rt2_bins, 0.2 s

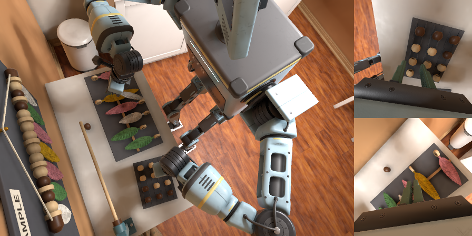R 435 -145 128, 31 -18 -93, -58 -82 -4, 5. L 384 226 54, -1 1 -100, 96 -27 -1, 36. Base. Camera 549 265 919, -34 -22 -92, -84 51 19

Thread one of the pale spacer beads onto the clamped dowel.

0 154 136 147 112 103 180 255 128 128 128 128 128 128 171 128 128 128
